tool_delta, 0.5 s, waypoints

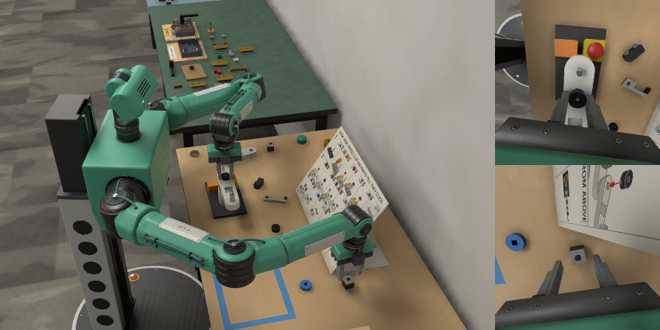R 292 1263 1155, 1 100 0, 94 -1 33, 51. L -85 1193 1545, 0 100 1, 99 -1 11, 28. Base. Camera 1325, 0 60 80, 100 1 0

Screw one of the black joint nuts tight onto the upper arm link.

R500500500 L500500501501500520510 B500500500
